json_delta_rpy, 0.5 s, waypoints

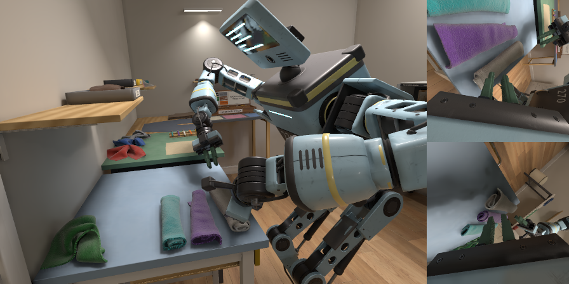R 420 -51 856, -1 78 -62, -85 31 42, 16. L 415 237 839, -2 -76 -65, -53 -54 65, 17. Base. Camera 571 801 1162, -18 -95 -25, -98 20 -5

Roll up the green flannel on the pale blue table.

{"right": {"position": {"x": 6.2, "y": -18.8, "z": 13.4}, "rotation": {"roll": -4.6, "pitch": -14.9, "yaw": 13.5}, "grip": 0.18}, "left": {"position": {"x": 9.3, "y": 4.4, "z": 12.0}, "rotation": {"roll": 4.3, "pitch": -15.1, "yaw": -14.6}}, "base": {"forward": 0.0, "left": -0.4, "turn_left": 0.0}}
